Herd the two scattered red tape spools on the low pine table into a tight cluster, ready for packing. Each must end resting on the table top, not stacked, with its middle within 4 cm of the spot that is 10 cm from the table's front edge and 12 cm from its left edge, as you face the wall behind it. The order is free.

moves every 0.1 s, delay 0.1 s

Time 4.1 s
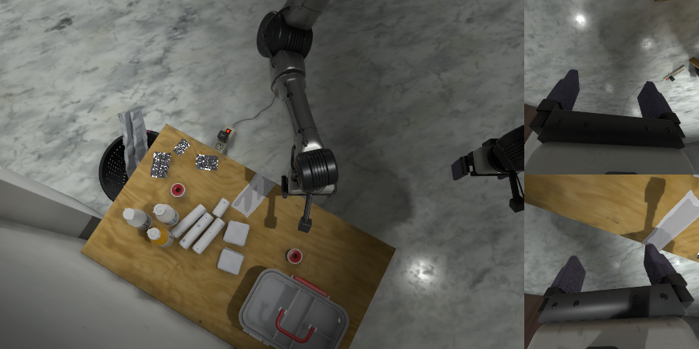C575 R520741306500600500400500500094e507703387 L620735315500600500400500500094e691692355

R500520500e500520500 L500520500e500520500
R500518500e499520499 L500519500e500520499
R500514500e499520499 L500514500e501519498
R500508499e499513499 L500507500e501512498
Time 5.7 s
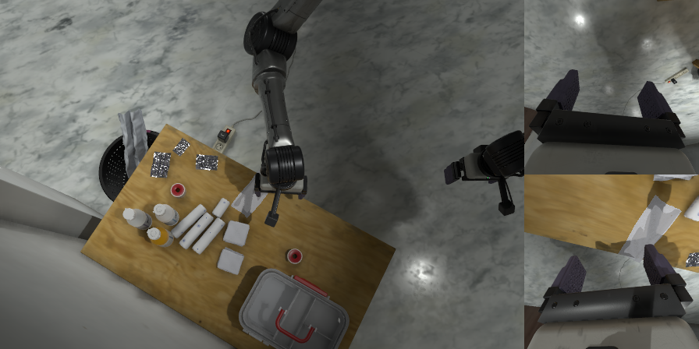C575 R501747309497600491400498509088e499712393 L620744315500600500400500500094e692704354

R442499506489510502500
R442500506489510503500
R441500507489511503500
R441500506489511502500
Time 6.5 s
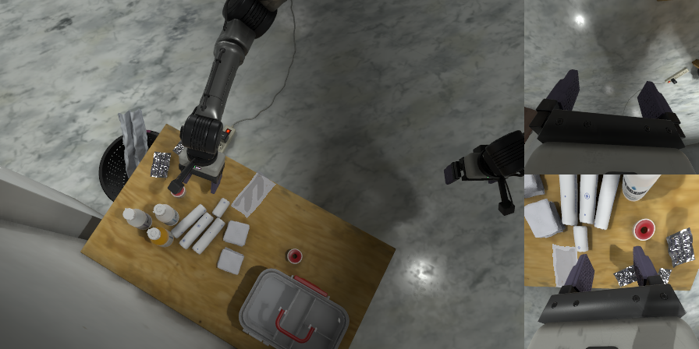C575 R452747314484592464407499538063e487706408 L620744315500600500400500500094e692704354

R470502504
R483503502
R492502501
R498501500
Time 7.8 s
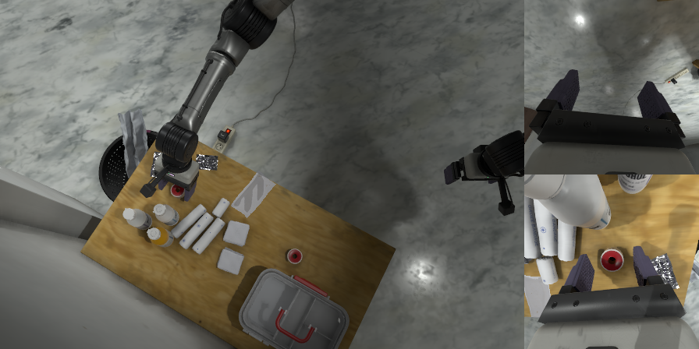C575 R437758311482590461409500542063e487704399 L620744315500600500400500500094e692704354

hold
hold
R500500500500501500460
R500500500
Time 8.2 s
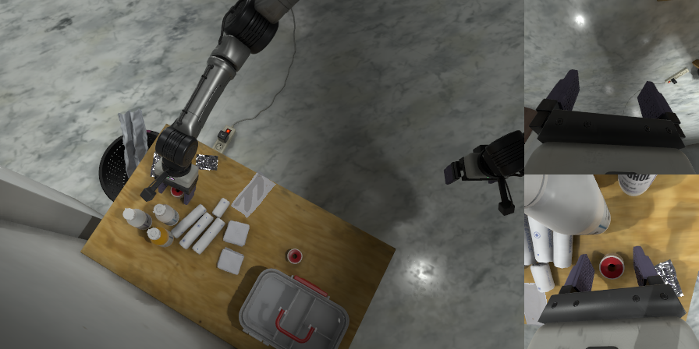C575 R437760310482590461409500542063e488704397 L620744315500600500400500500094e692704354

hold
hold
hold
hold
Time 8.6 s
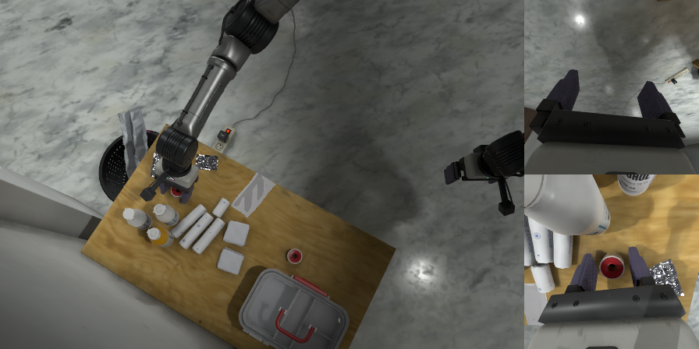C575 R437760310481590461410500543046e488704397 L620744315500600500400500500094e692704354

hold
hold
R500499501
R502492503
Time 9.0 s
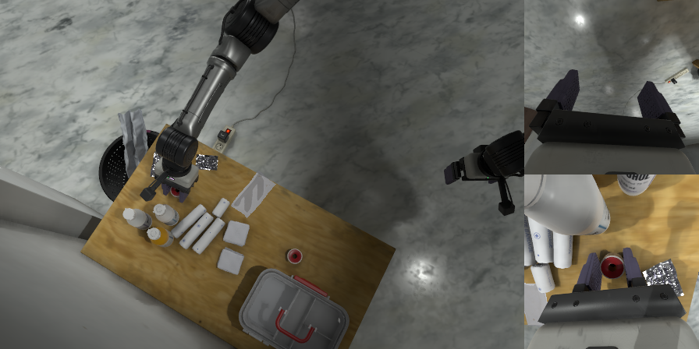C575 R437760310481590461410500543036e488704397 L620744315500600500400500500094e692704354

R503485507
R503481509
R503482509
R502488505
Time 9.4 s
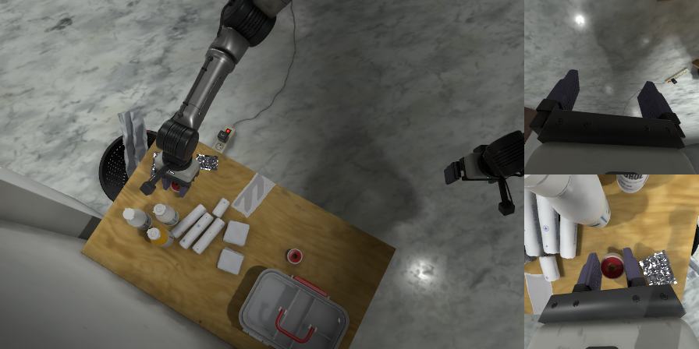C575 R438754313481590461410500543036e487704401 L620744315500600500400500500094e692704354

hold
hold
hold
R504495498
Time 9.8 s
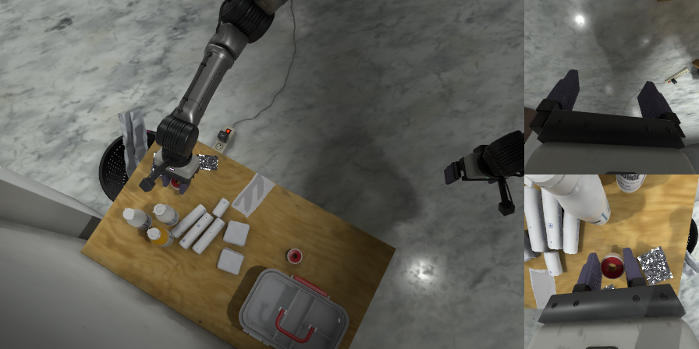C575 R438752314481590461410500543036e486704404 L620744315500600500400500500094e692704354

R511489495
R525487489500499500500
R538489483
R548493479500499500500
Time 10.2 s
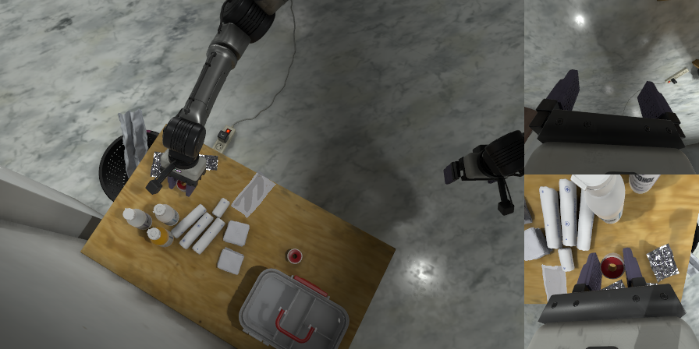C575 R445748311482590461409500542036e486705404 L620744315500600500400500500094e692704354

R551496478500499500500
R552499478500498499500e521515487
R551500478
R551500477499498500500
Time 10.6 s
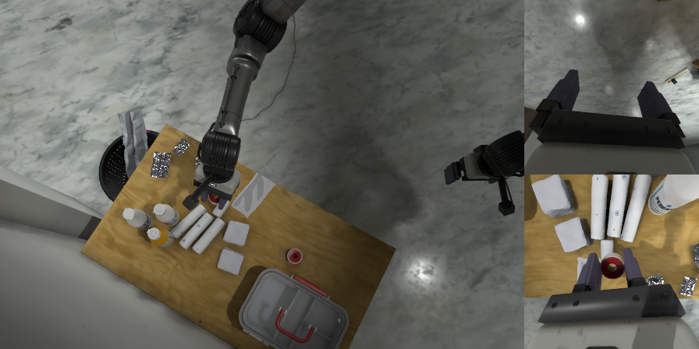C575 R466747301483590460408500540036e493710400 L620744315500600500400500500094e692704354

R552500477
R552500478500499500500
R552500478
R551500478500498500500
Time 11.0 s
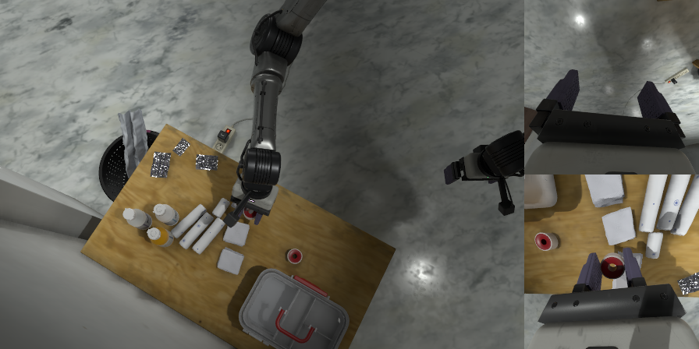C575 R488747292483590460408500539036e503715392 L620744315500600500400500500094e692704354

R551500477
R551500478500498500500
R552500478
R552501478500499499500
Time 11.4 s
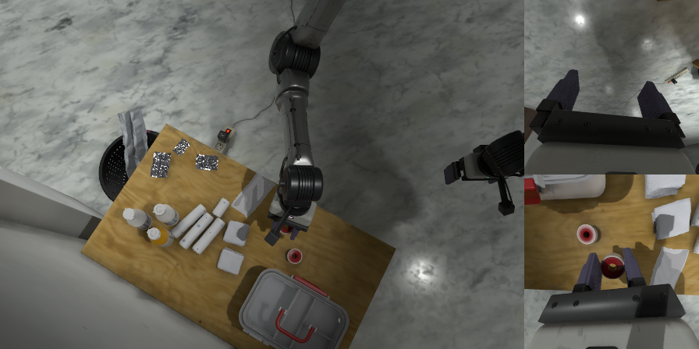C575 R509747282484590459407500537036e513717383 L620744315500600500400500500094e692704354

R552502478500498499500
R550506478
R548511479
R539521484500499500500
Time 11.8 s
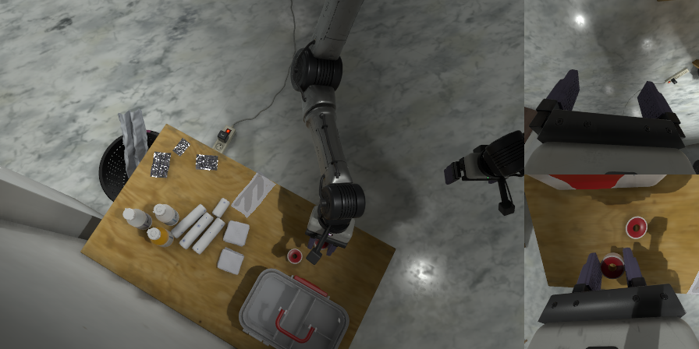C575 R530749273485590459406500535036e526718374 L620744315500600500400500500094e692704354

R528528489
R513527495
R504520499500500500523
R499510500
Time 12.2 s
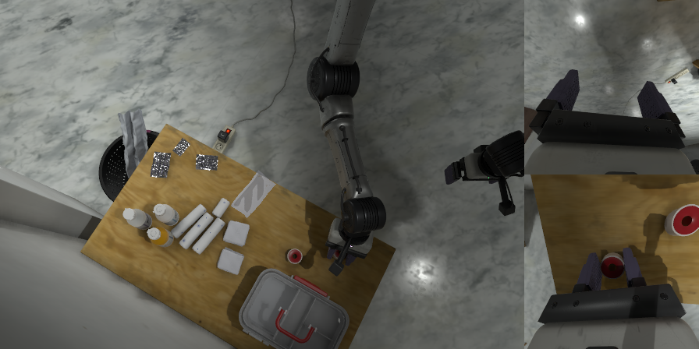C575 R540759269485590459406500534036e535717368 L620744315500600500400500500094e692704354

hold
hold
R500500500
hold
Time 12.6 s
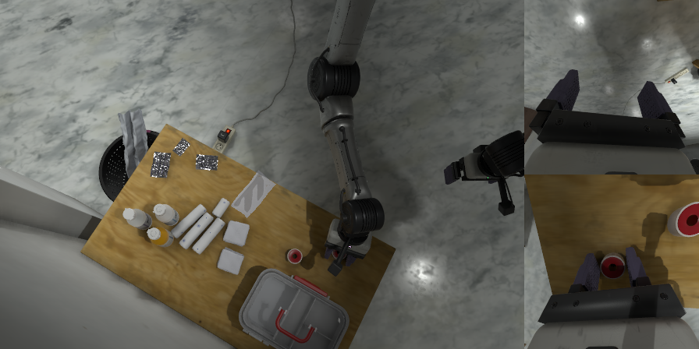C575 R540760269485590459406500534048e536717368 L620744315500600500400500500094e692704354

hold
hold
hold
hold
R500493500
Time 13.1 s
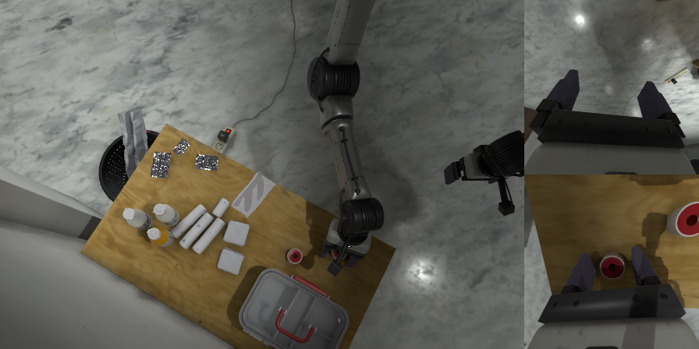C575 R540760269485590459406500534059e536717369 L620744315500600500400500500094e692704354

R499485500500500500504
R494474500
R486469502
R471474504
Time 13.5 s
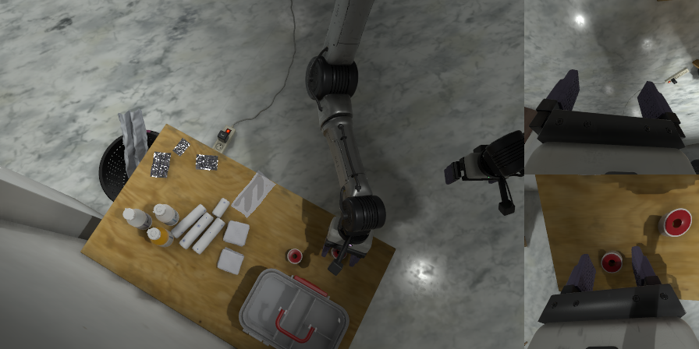C575 R538753269485590459406500534059e534717369 L620744315500600500400500500094e692704354

R459485505
R454494506
R458499506
R470502504
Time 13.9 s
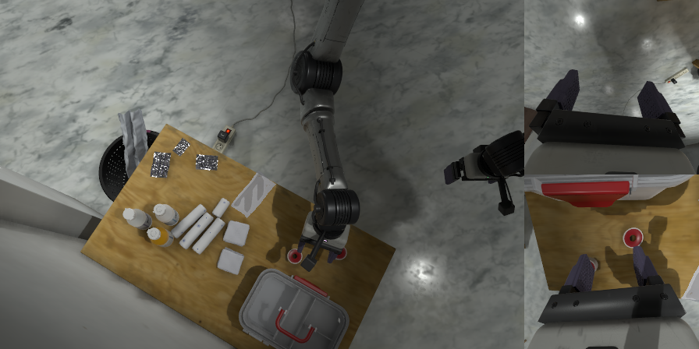C575 R522747271485590459406500534063e525716371 L620744315500600500400500500094e692704354

R482503502
R491502501
hold
R499501500
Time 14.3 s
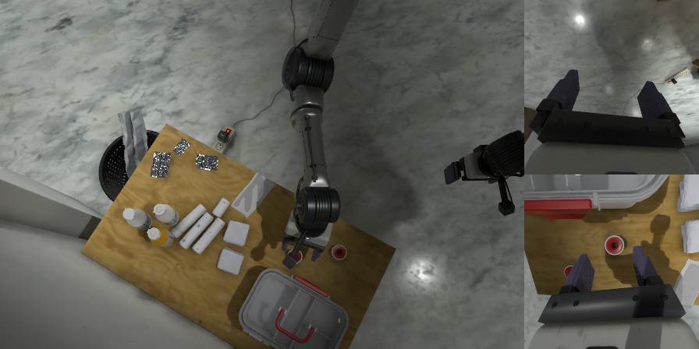C575 R515748272485590459406500534063e521715372 L620744315500600500400500500094e692704354

hold
R500500500
hold
R500501500
R499506498
R497513495
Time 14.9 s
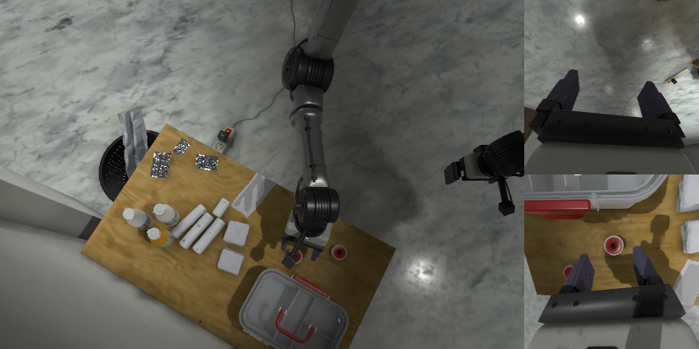C575 R515748272485590459406500534063e520715372 L620744315500600500400500500094e692704354

R496520490
R495526488
R495523490
R496516493
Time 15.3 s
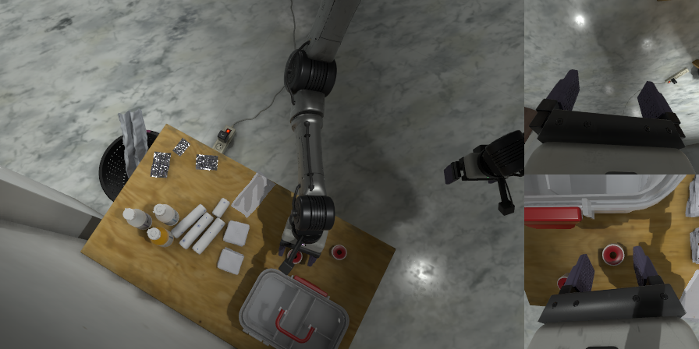C575 R513756269485590459406500534063e522714369 L620744315500600500400500500094e692704354

R498509497
hold
R500500500
R500499500500500500460
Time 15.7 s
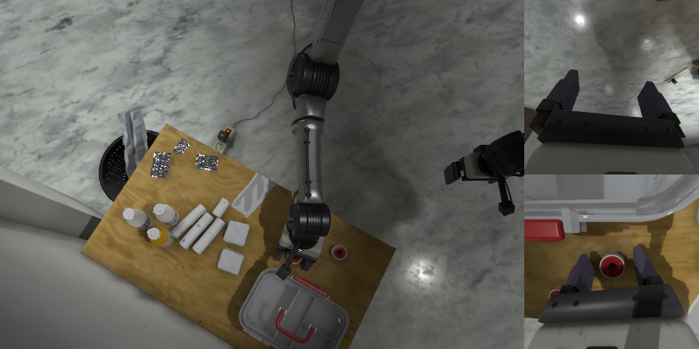C575 R512760267485590459406500534063e523713367 L620744315500600500400500500094e692704354

hold
hold
hold
hold
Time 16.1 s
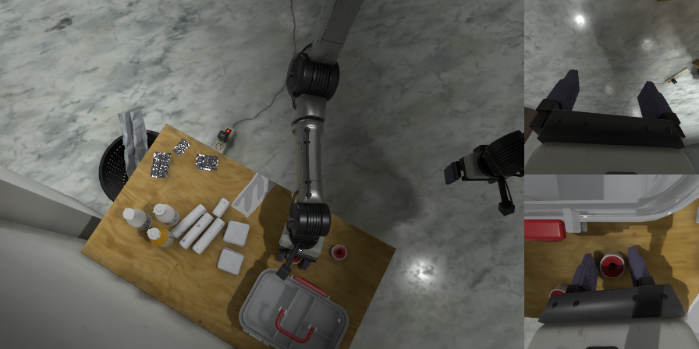C575 R512760267485590459406500534045e523713367 L620744315500600500400500500094e692704354

hold
hold
hold
R500499500
R501493503
